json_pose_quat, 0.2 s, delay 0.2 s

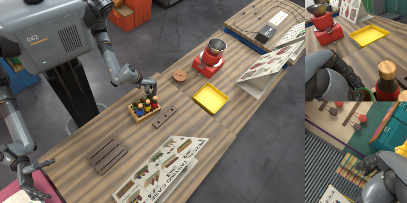R 459 -284 218, 60 79 14, 80 -60 0, 96, tips 17 -13 122, 29 106 123, 6 107 125, -18 107 121. L 344 319 88, 39 -3 -92, -7 -100 0, 0, tips 17 -39 123, 24 -52 125, 6 -51 124, -14 -42 56. Camera 748 -97 979, -35 38 -86, 63 78 8
{"right": {"position": [0.459, -0.284, 0.218], "rotation": [0.334, -0.587, -0.294, -0.676], "gripper": 0.096, "thumb": [0.017, -0.013, 0.122], "index": [0.029, 0.106, 0.123], "middle": [0.006, 0.107, 0.125], "ring": [-0.018, 0.107, 0.121]}, "left": {"position": [0.344, 0.319, 0.088], "rotation": [0.006, 0.980, -0.036, 0.198], "gripper": 0.000, "thumb": [0.017, -0.039, 0.123], "index": [0.024, -0.052, 0.125], "middle": [0.006, -0.051, 0.124], "ring": [-0.014, -0.042, 0.056]}}

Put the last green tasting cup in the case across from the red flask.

{"right": {"rotation": [0.335, -0.587, -0.294, -0.676], "index": [0.029, 0.106, 0.124]}, "left": {"position": [0.344, 0.319, 0.079], "thumb": [0.020, -0.058, 0.116], "index": [0.023, -0.041, 0.121], "middle": [0.006, -0.043, 0.120], "ring": [-0.013, -0.042, 0.056]}}
